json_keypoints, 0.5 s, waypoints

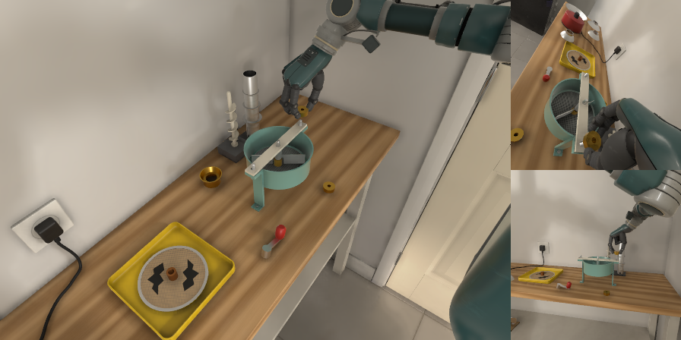R 531 -290 183, 1 -1 -100, 25 97 0, 22, tips 15 29 124, 24 66 125, 6 66 125, -10 42 56, -22 41 51. Base. Camera 122 220 640, 53 -46 -71, -69 -73 -4
{"arm": {"points": [529.1, -289.5, 302.9, 525.5, -310.7, 183.0, 536.0, -270.3, 182.8], "thumb": [15.2, 28.8, 123.6], "index": [23.6, 65.6, 125.2], "middle": [5.7, 65.5, 124.8], "ring": [-9.9, 42.4, 56.1], "little": [-21.8, 41.4, 51.0]}, "base": [0.0, 0.0, 0.000]}

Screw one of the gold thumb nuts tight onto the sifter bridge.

{"arm": {"points": [529.0, -289.2, 309.5, 527.3, -303.3, 189.6, 534.1, -276.7, 189.5], "thumb": [15.7, 42.2, 119.7], "index": [22.6, 59.5, 123.6], "middle": [6.4, 58.9, 123.1], "ring": [-10.0, 42.6, 56.0], "little": [-21.0, 40.6, 51.8]}, "base": [0.6, -0.4, 0.000]}
